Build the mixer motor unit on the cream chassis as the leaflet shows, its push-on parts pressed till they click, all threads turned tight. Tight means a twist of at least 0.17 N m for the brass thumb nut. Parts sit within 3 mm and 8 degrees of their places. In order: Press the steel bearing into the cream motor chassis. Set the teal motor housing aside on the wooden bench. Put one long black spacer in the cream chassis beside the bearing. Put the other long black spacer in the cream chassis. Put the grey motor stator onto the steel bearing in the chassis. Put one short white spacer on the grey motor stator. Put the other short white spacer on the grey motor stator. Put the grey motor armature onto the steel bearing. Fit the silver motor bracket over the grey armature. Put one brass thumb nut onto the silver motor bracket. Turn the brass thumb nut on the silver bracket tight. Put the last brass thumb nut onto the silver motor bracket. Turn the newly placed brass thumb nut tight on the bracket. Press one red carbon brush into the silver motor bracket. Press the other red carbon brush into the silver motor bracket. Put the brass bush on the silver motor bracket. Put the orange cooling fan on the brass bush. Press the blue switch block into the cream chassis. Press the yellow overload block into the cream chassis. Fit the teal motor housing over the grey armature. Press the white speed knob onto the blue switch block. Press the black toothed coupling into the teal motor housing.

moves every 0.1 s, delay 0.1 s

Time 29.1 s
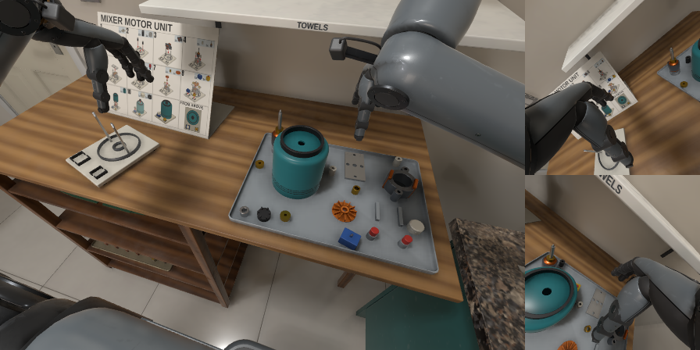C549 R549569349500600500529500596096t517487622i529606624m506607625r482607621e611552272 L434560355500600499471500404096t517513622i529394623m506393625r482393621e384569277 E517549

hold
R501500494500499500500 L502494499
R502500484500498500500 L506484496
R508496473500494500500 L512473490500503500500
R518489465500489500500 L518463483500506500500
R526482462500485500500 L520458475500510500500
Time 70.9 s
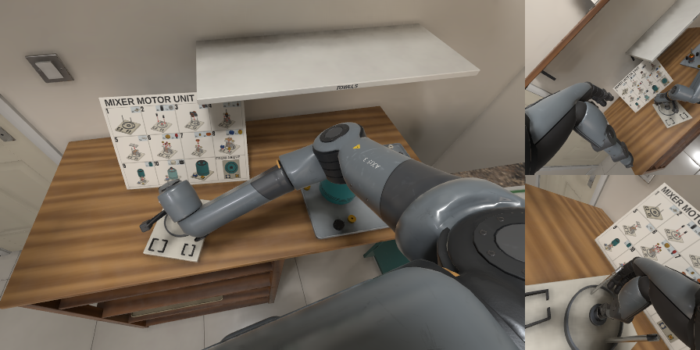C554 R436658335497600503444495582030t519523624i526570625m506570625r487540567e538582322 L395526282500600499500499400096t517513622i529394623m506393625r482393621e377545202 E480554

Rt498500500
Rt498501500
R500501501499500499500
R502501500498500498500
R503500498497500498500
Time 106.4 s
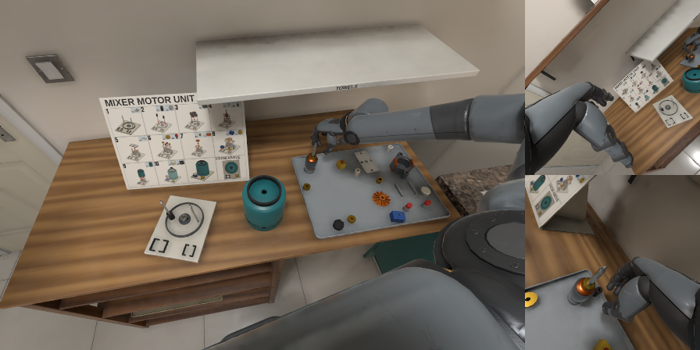C554 R551652391500600499436501577023t517527624i525566624m506566624r487540567e602551310 L396526282500600499500499400096t517513622i529394623m506393625r482393621e377545202 E480554

R497502501
hold
hold
hold
R494506501
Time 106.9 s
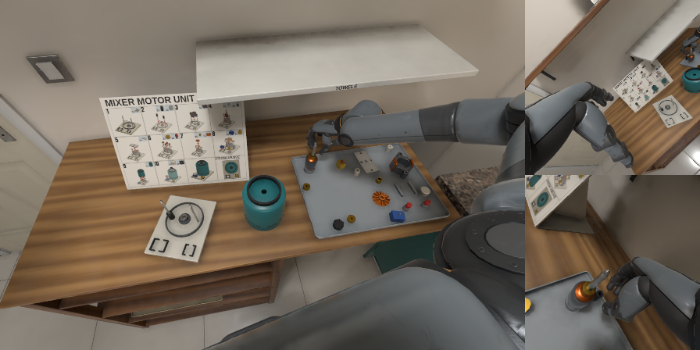C554 R549654393500600500436500577023t517527624i525566624m506566624r487540567e600554312 L395526282500600500500500400096t517513622i529394623m506393625r482393621e377545202 E480554

R488512502
R489515501
R493515501501501501500
R497514501
R499512500500500500500
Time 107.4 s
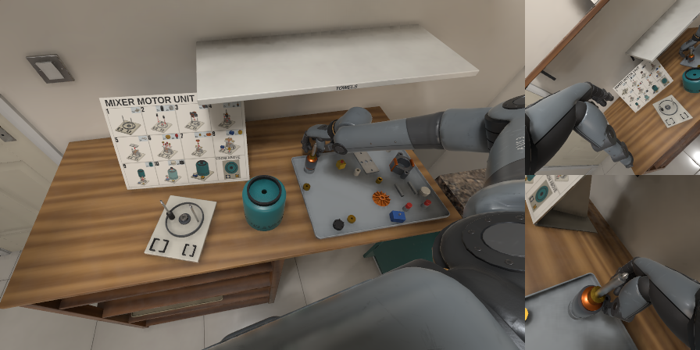C554 R544661394499600500437500578023t517527624i525566624m506566624r487540567e598559313 L395526282500600499500499400096t517513622i529394623m506393625r482393621e377545202 E480554

R501507500
hold
hold
Rt500503500i500498500m500498500
Rt500505500i500496500m500495500
Rt500505500
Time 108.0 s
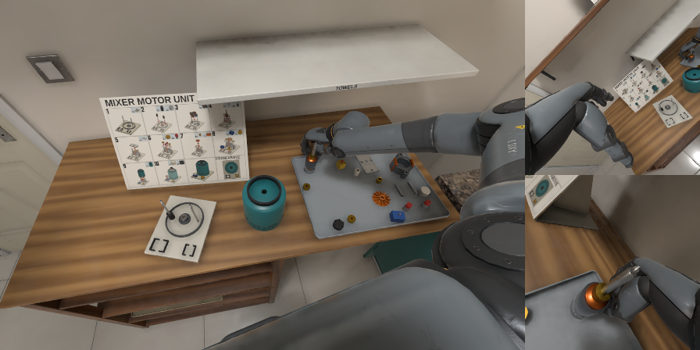C554 R544663394499600500437500578022t517527624i525566624m506566624r487540567e596561314 L395526282500600500500500400096t517513622i529394623m506393625r482393621e377545202 E480554

Rt500505500i500496500m500495500
Rt500505500i500496500m500495500
Rt500505500i500496500m500495500
Rt500501500i500499500m500499500
Rt501509497i500497499m500497498r500500499
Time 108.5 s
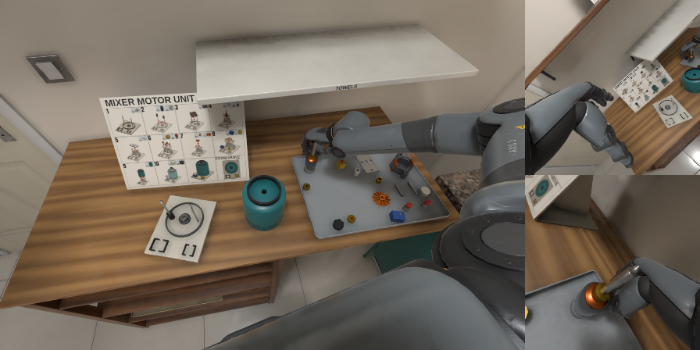C554 R544663394499600500437500578011t516533624i525561625m506559625r487540567e596561314 L395526282500600500500500400096t517513622i529394623m506393625r482393621e377545202 E480554

Rt502517494i499493497m500494496r500500497
Rt503522491i499490496m500491495
Rt502520492i499489496r500500497
Rt502519493i499488496m500491496r500500497
Rr500500497
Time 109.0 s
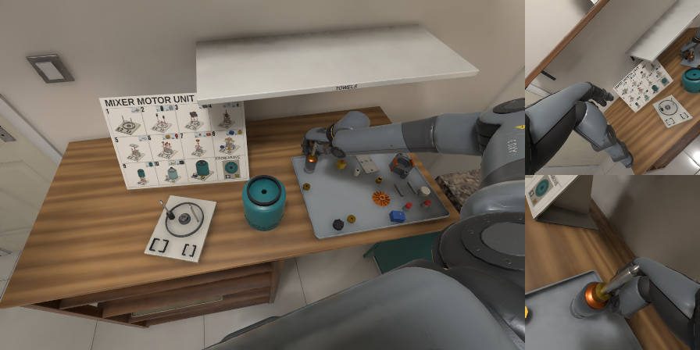C554 R544663394499600500437500578008t517536623i525562625m506559624r487540563e596561314 L395526282500600499500499400096t517513622i529394623m506393625r482393621e377545202 E480554

Rr500500497
hold
R500498500r500501497
R500491500
R501483500
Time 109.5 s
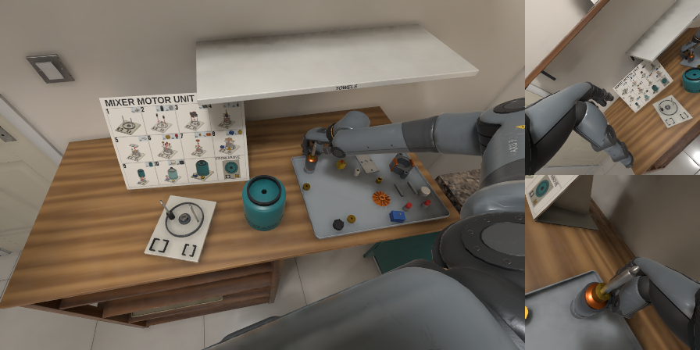C554 R544662394500600500437500578008t516536623i525562625m506559624r487541559e596561314 L395526282500600499500499400096t517513622i529394623m506393625r482393621e377545202 E480554

R508481496r500501498
R518484492
R532491487
R541495482
R536488476500499501500
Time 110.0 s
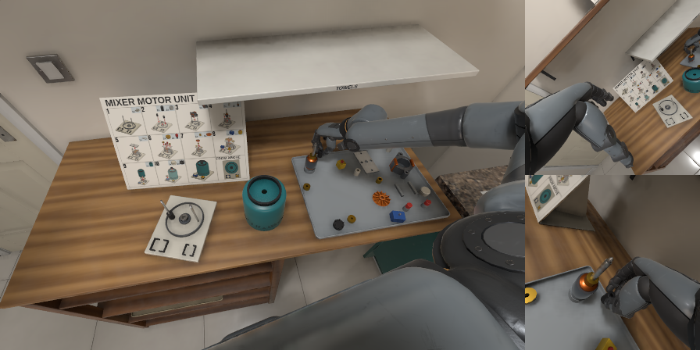C554 R555655390500600500437500578008t516536623i525562625m506559624r487542557e602554310 L396526282500600499500499400096t517513622i529394623m506393625r482393621e377545202 E480554

R523477470500497501500
R502471466500494500500
R484471462500491500500
R469475464500489500500
R460481468500488500500
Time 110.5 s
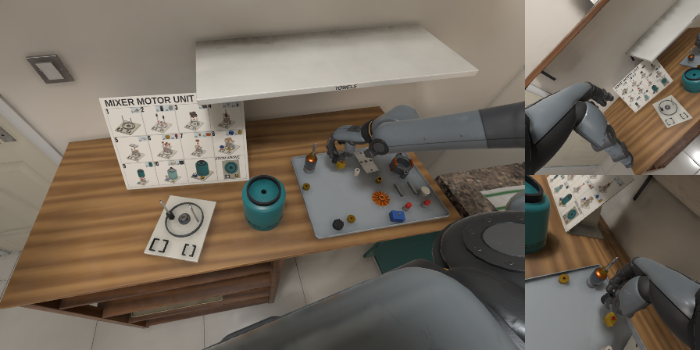C554 R559642373499600501429498571008t516536623i525562625m506559624r487542557e611540297 L395526282500600499500499400096t517513622i529394623m506393625r482393621e377545202 E480554

R455483472500487501500
R455483475499487501500
R454481478499487501500
R453480480500487501500e494497509
R453478483500487501500
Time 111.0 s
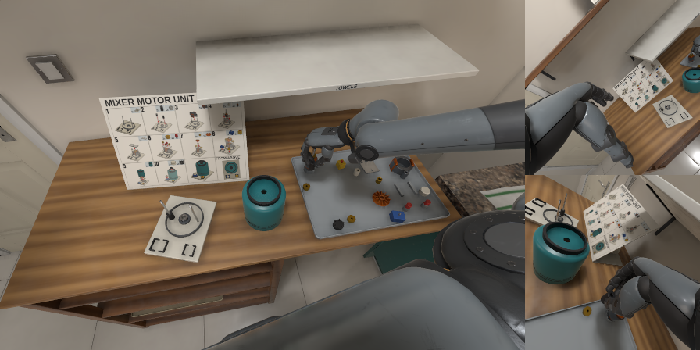C554 R535633359498600501415498552008t516536623i525562625m506559624r487542557e612537295 L395526282500600499500499400096t517513622i529394623m506393625r482393621e377545202 E480554

R453476486500487500500
R453477488500487500500
R453478488500488501500
R452480488500488501500
R451483486500488501500
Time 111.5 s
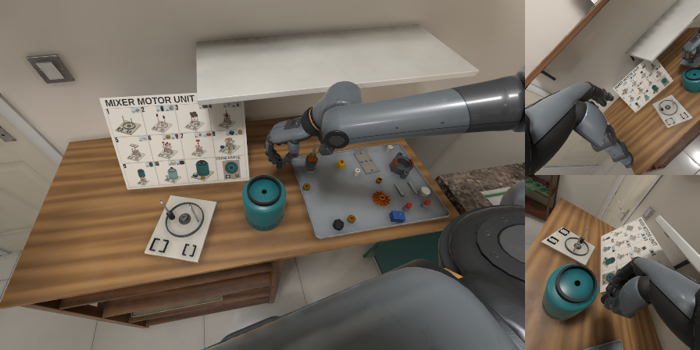C554 R510621352497600501405497531008t516536623i525562625m506559624r487542557e607537303 L395526282500600499500499400096t517513622i529394623m506393625r482393621e377545202 E480554

R450488484500489501500
R450492484500490501500e473508527
R450495483500490500500
R450498482500491500500
R450502480500491501500
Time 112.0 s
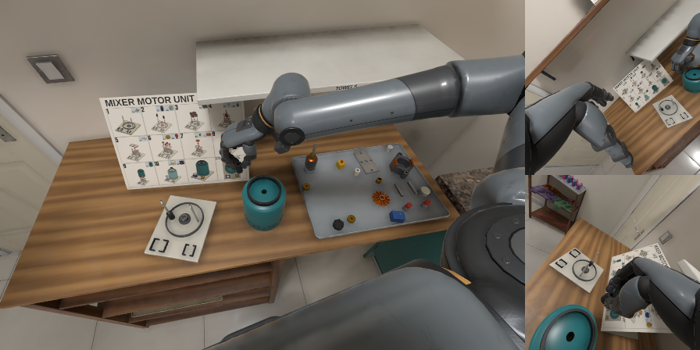C554 R483615342497600500401497511008t516536623i525562625m506559624r487542557e594542317 L396526282500600500500500400096t517513622i529394623m506393625r482393621e377545202 E480554

R451505480500491501500
R452510480501492501500
R454515481501493501500t504518494i499487496r500501500e460518516
R461523484500494501500e462517512
R469528488500495501500e469520507
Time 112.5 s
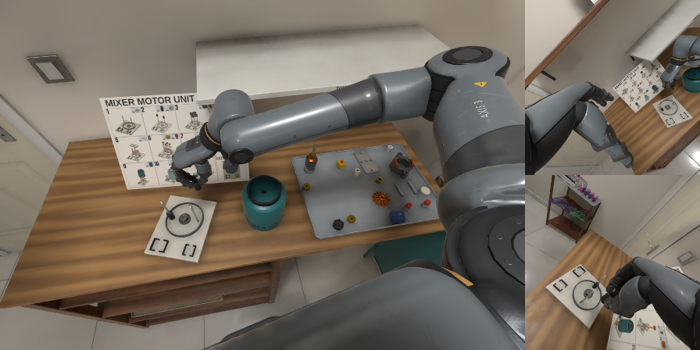C554 R458621332496600500400496496008t517535623i525561625m506558624r486543556e573551328 L396526282500600499500500400096t517513622i529394623m506393625r482393621e377545202 E480554

R482527492
R492520496500499501500t502519493m500493497
R499511499
R501503500
hold
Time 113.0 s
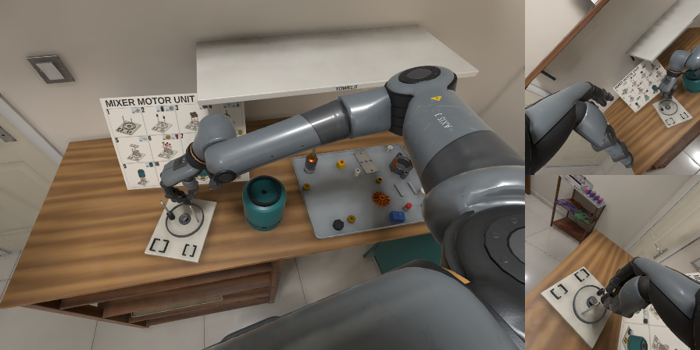C554 R450631329495600499400495492008t517535623i525561625m506558624r486543556e563559330 L395526282500600499500499400096t517513622i529394623m506393625r482393621e377546202 E480554

hold
hold
R500500500
hold
hold
R503504499
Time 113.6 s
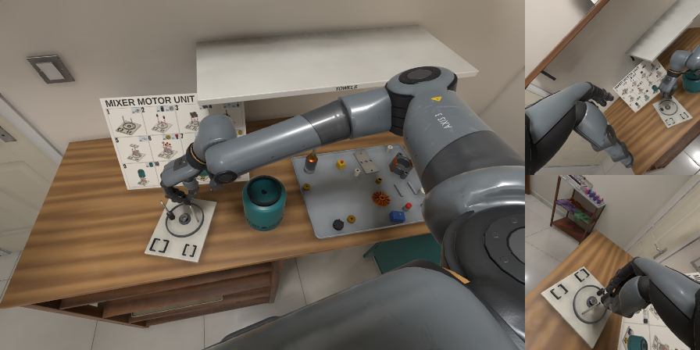C554 R451631329495600499400495492008t517535623i525561625m506558624r486543556e563559330 L395527282500600499500499400096t517513622i529394623m506393625r482393621e377546202 E480554

R506508498
R505508498
R502506499
R500506500
R500506500
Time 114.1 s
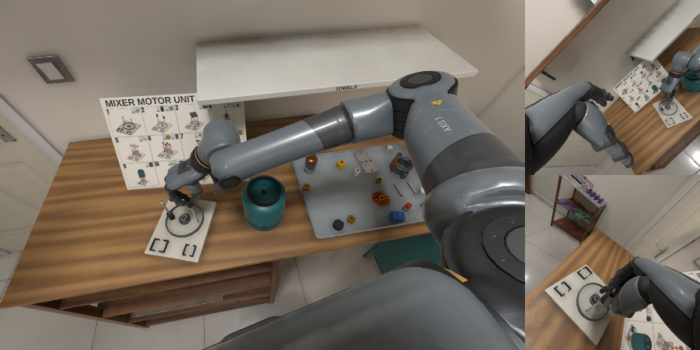C554 R452634328495600499400495492008t517535623i525561625m506558624r486543556e564561329 L395526282500600500500500400096t517513622i529394623m506393625r482393621e377546202 E480554

hold
R500501500
hold
hold
R500508500
R500517500
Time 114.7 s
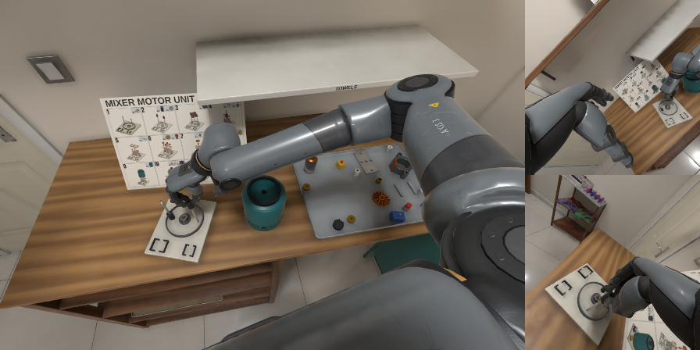C554 R452636328495600499400495492008t517535623i525561625m506558624r486543556e564562329 L395526282500600500500500400096t517513622i529394623m506393625r482393621e377546202 E480554

R500525500
R501529500
R500531500
R500531500
R500528499
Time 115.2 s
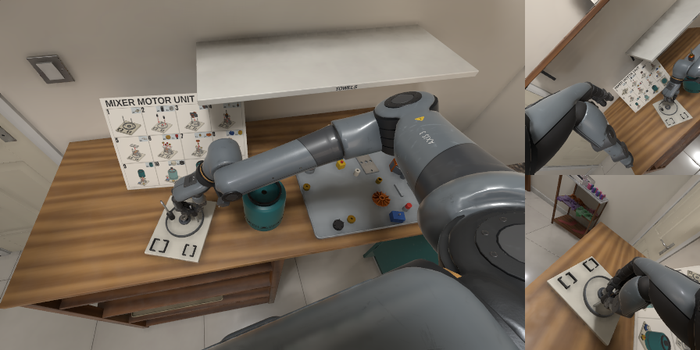C554 R452649328495600499400495493008t517535623i525561625m506558624r486543556e562570327 L395526282500600499500499400096t517513622i529394623m506393625r482393621e377546202 E480554

R501523500
R501516500
R500509500
R500504500
hold
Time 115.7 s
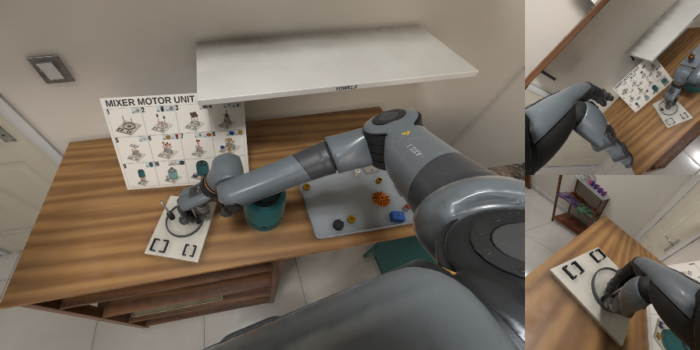C554 R452660328495600499400495493008t517535623i525561625m506558624r486543556e560576325 L396526282500600499500499400096t517513622i529394623m506393625r482393621e377546202 E480554

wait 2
R501500500
R501499500t502514495i499490496m500495498
Rt501505499i500497499m500498500
Rt500499500i500501500m500501500
Rt500499500i500501500
Rt500498500i500502500m500502499
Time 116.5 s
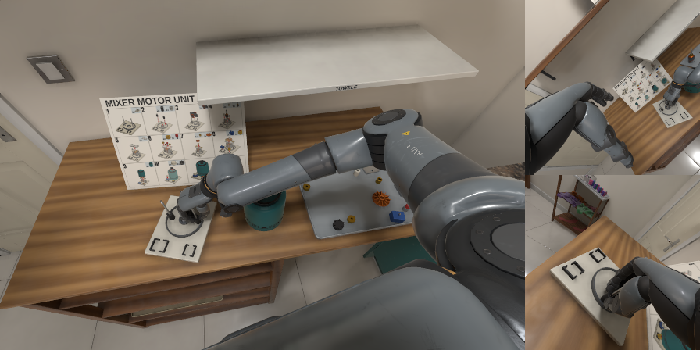C554 R452660328495600499400495493010t517534624i525562625m506559625r486543556e560576325 L395527282500600499500499400096t517513622i529394623m506393625r482393621e377546202 E480554

Rt500498500i500502500m500502500
Rt500494500i500505500m500505500r500499502
Rm500506500r500499505
Ri500502500r500499505
Ri500499500m500502500r500499505
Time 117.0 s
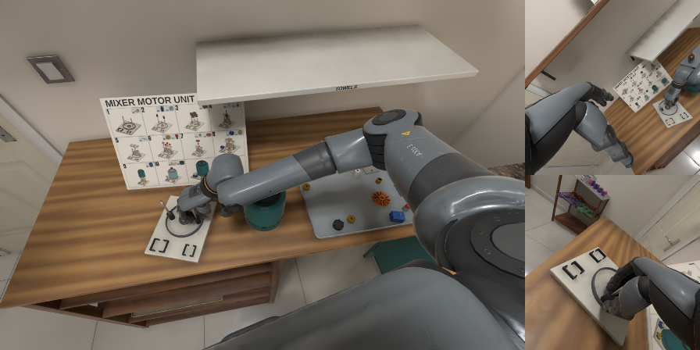C554 R452660328495600499400495493020t516529624i525567625m506564624r487542558e560576325 L395526282500600500500500400096t517513622i529394623m506393625r482393621e377546202 E480554

Rr500499505
Rr500499504
Rr500499503
hold
hold
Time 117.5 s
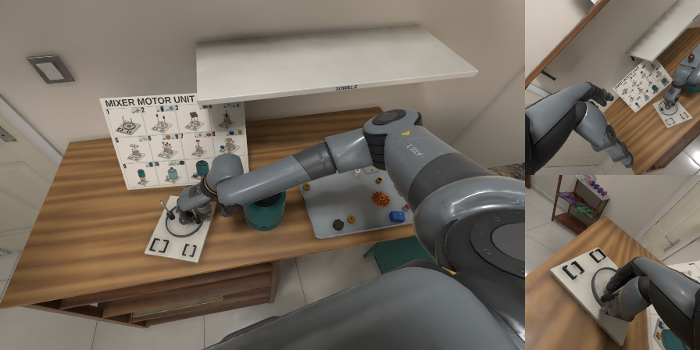C554 R452660328495600499400495493022t516527624i525566625m506566624r487540566e560576325 L395526282500600500500500400096t517513622i529394623m506393625r482393621e377546202 E480554

R500490500r500500501e501491504
R500478500
R500465500
R501456500t500497500i500503500m500503500
R502449502t500492500i501509500m500508500
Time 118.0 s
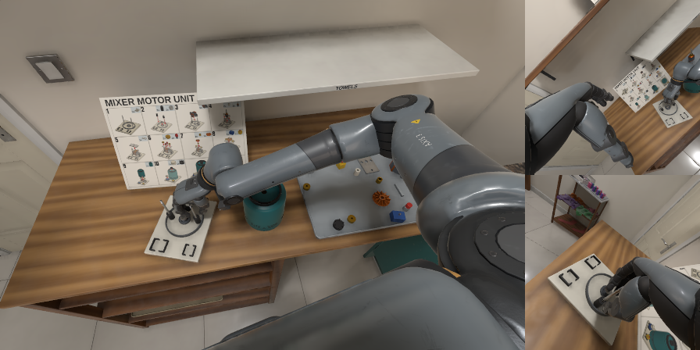C554 R452648328495600500400495493022t516527624i525566625m506566624r487540567e562570327 L396526282500600499500499400096t517513622i529394623m506393625r482393621e377545202 E480554

R506448504500502499500t500487500i501514500m500513500
R516453509500508499500t500483500i502517500m500517500
R528462514500514499500t500482500i502517500m500518500
R535475515500517500500
R538485515499519500500
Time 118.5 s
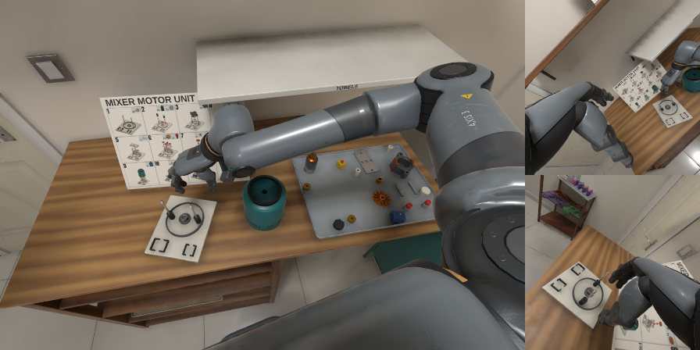C554 R461624333496600501400496507064t516507624i527587625m506587624r487540567e573557328 L396526282500600500500500400096t517513622i529394623m506393625r482393621e377545202 E480554

R538492514499519499500e533492485
R537496514500519499500
R537499513500519499500
R537500513500519500500
R537501513500519500500
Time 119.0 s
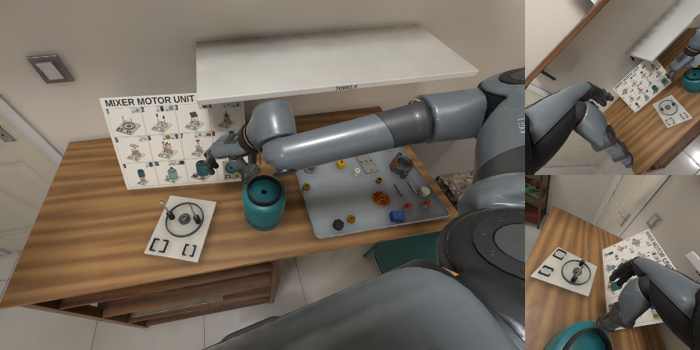C554 R481621341497600501409496542072t516502624i528591625m506591624r487540567e591554319 L395526282500600500500500400096t517513622i529394623m506393625r482393621e377545202 E480554

R537502512500519499500
R537503512500519499500
R536504512500519500500
R535505511500518500500
R535506510500519499500
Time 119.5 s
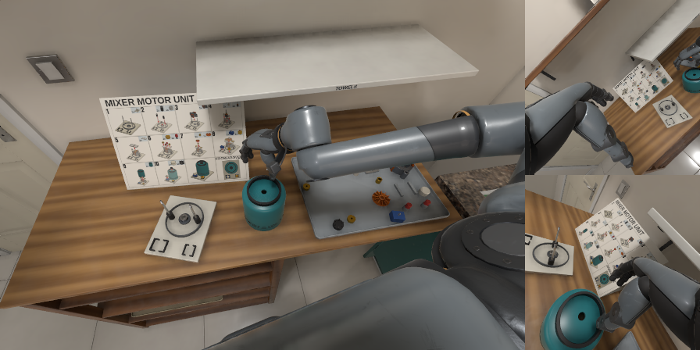C554 R502623348497600502432496573072t516502624i528591625m506591624r487540567e605550306 L395526282500600499500499400096t517513622i529394623m506393625r482393621e377545202 E480554

R536506511499519499500
R535507510499519500500
R535508510500519500500e508489488
R535509509500519500500e507490489
R535509509500519499500
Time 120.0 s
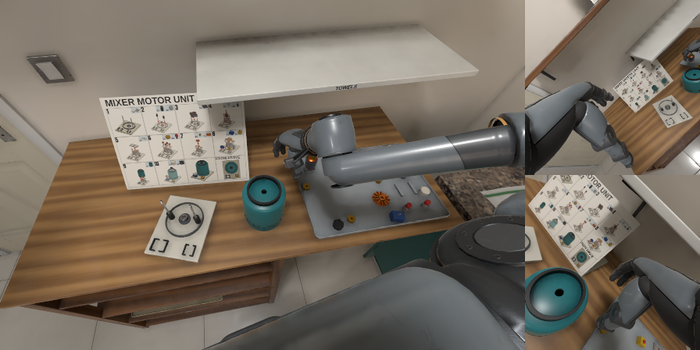C554 R520626354498600502459497591072t516502624i528591625m506591624r487540567e610547300 L395526282500600500500500400096t517513622i529394623m506393625r482393621e377545202 E480554

R532510508500518499500
R519506505500511500500
R507502502
hold
hold
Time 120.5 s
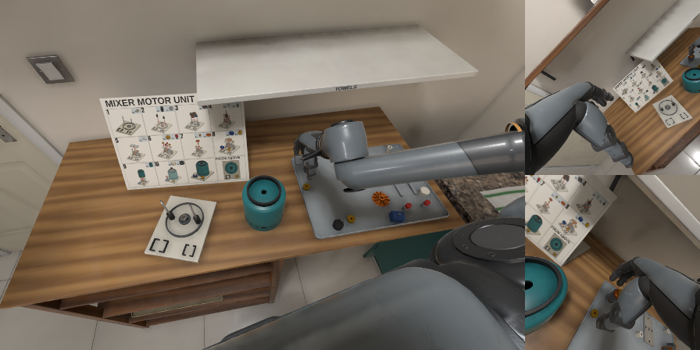C554 R530630356499600502478498598072t516502624i528591625m506591624r487540567e612545297 L395527282500600500500500400096t517513622i529394623m506393625r482393621e377546202 E480554

hold
hold
R515504503500508500500
R529509507500516500500
R536511509500519500500
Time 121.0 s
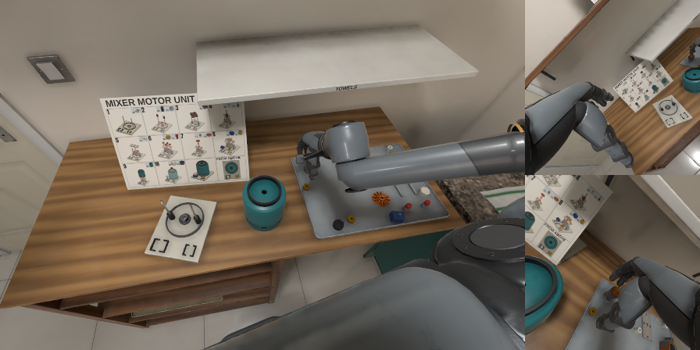C554 R535631357499600502486498599072t516502624i528591625m506591624r487540567e613545296 L396527282500600500500500400096t517513622i529394623m506393625r482393621e377546202 E480554

R537510509500519499500
R538510509500519499500
R538509509500519500500
R539509509499519500500
R540508510499519500500
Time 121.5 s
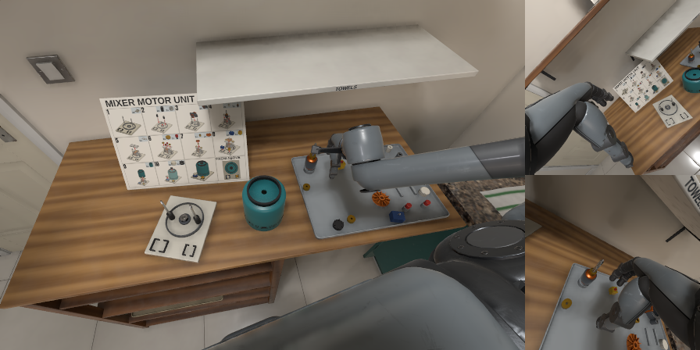C554 R554636362500600502521498598072t516502624i528591625m506591624r487540567e614543293 L395527282500600500500500400096t517513622i529394623m506393625r482393621e377546202 E480554

R541507510500519500500
R543506510500519500500
R544506511500519499500
R544506511500520499500
R544505511500519500500
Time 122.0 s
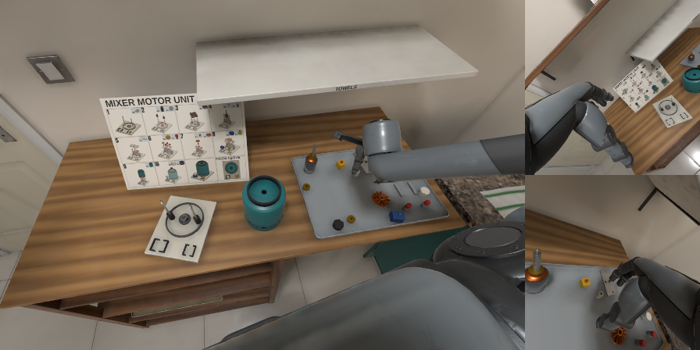C554 R580641369500600501557499582072t516502624i528591625m506591624r487540567e615542291 L395527282500600500500500400096t517513622i529394623m506393625r482393621e377546202 E480554

R546505511500519500500
R547505512500519500500
R547506512500519500500
R548508512500519499500e497507507
R547510511500519499500e496510509
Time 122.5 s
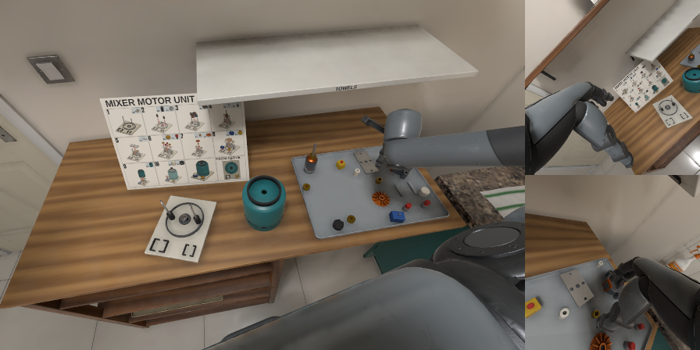C554 R602643375500600500580500560072t516502624i528591625m506591624r487540567e615543292 L395527282500600500500500400096t517513622i529394623m506393625r482393621e377546202 E480554

R545514512500517500500e496514509
R541518510500515500500e496518509
R529518507500511500500e495517510
R515516504500506500500
R505509502
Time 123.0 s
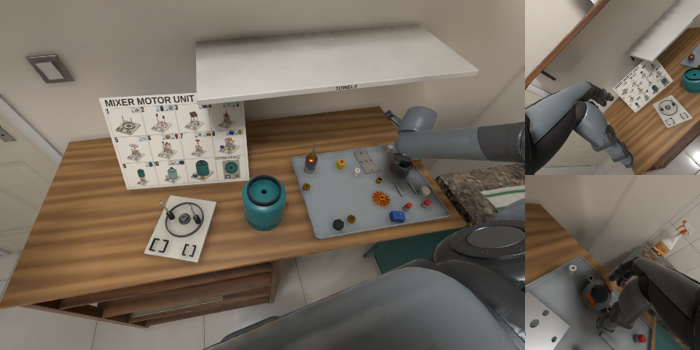C554 R622652380499600500593501536072t516503624i528591625m506591624r487540567e613550296 L395526282500600500500500400096t517513622i529394623m506393625r482393621e377545202 E480554

R501503500
hold
hold
hold
hold
R502505505
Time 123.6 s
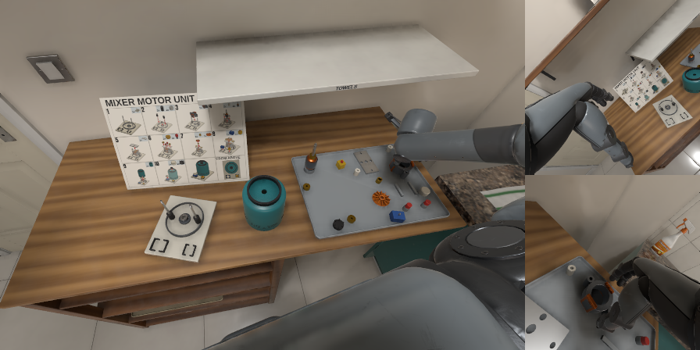C554 R623653380499600500594500535072t516503624i528591625m506591624r487540567e612552298 L395526282500600500500500400096t517513622i529394623m506393625r482393621e377545202 E480554

R504509509
R504512509500501499500
R503513506
R501513503
R500512501
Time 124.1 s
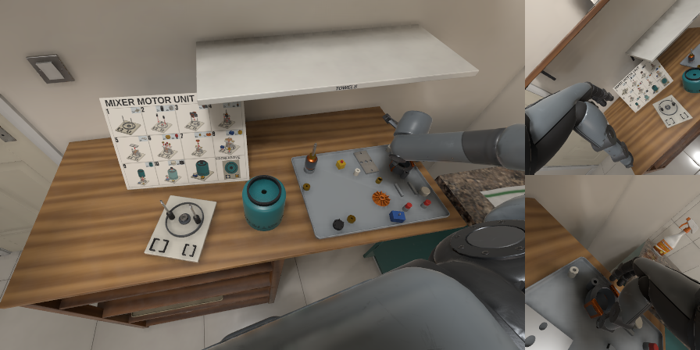C554 R624658384500600500594500535072t516503624i528591625m506591624r487540567e610557300 L395526282500600500500500400096t517513622i529394623m506393625r482393621e377545202 E480554

R500511500
R500510499
R500507499
hold
hold
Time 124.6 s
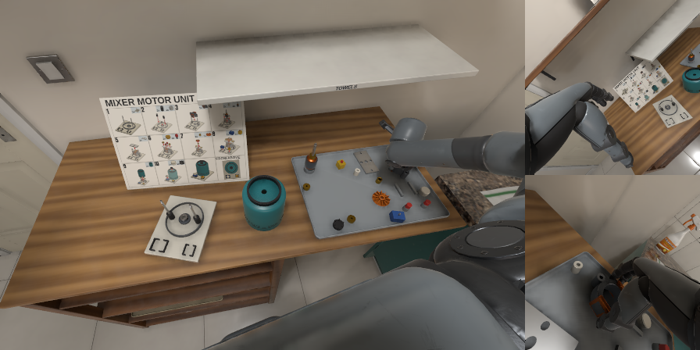C554 R624664384500600500594500535072t516502624i528591625m506591624r487540567e608562301 L395526282500600500500500400096t517513622i529394623m506393625r482393621e377545202 E480554

Rt501502500i500498500m500497500
Rt501505500i500496500m500495500
Rm500495500
Rt500499500i500496500m500495500
Rt500499500i500496500m500495500
Rt500501500i500501500m500500501
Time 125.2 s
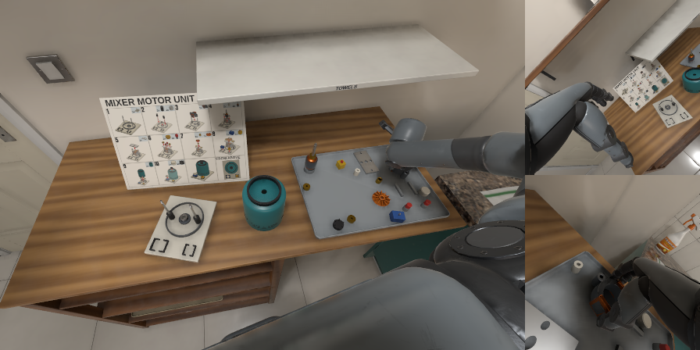C554 R624664384500600500594500535066t517504624i527587625m506587624r487540567e608562301 L395526282500600500500500400096t517513622i529394623m506393625r482393621e377545202 E480554

Rt501518500i500495500m500495500r500500498
Rt502533497i499488500m500488498r500500497
Rt503542492i499481498m500481495
Ri499480498r500500497
Rt503540491i498479497m500479495r500500497
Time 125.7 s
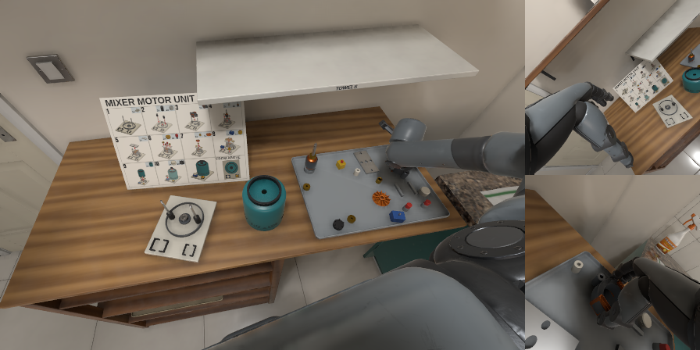C554 R624664384500600500594500535062t517508624i527586625m506586625r487540564e608562301 L396526282500600500500500400096t517513622i529394623m506393625r482393621e377545202 E480554

hold
Rr500500497
R500498500
R499490500
R496480499500499500500r500501497
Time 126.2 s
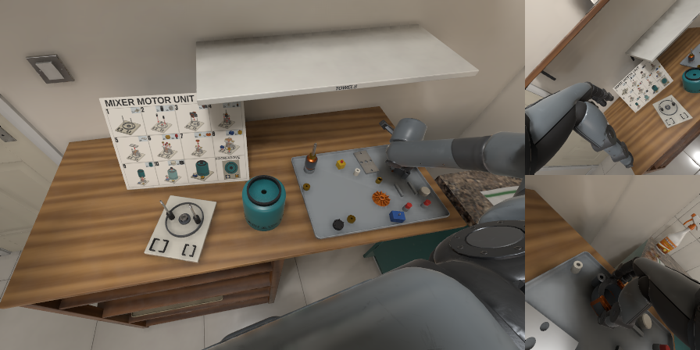C554 R625664384500600500594500535061t516508624i527585625m506586625r487540560e608562301 L395526282500600499500499400096t517513622i529394623m506393625r482393621e377545202 E480554

R485471496500498500500
R471467492500496500500
R460469488500494500500
R454475484500493500500i499482498m500479495r500501499
R450481482500492500500
